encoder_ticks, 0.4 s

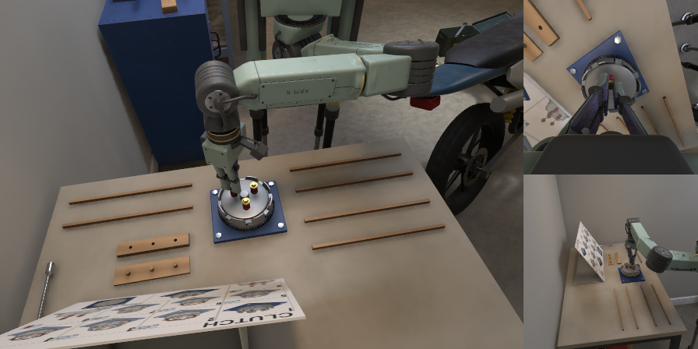R joints -41 109 77 114 68 93 -147, 623 -143 102, 1 0 -100, -94 33 0, 6. Torso joints 619. Base. Camera 1059 -28 661, -63 -7 -77, -7 100 -4
1579,3290,2924,3348,2817,3111,379,6,619,0,0,2048

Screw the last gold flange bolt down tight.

1597,3219,2882,3346,2860,3179,962,0,619,0,0,2048
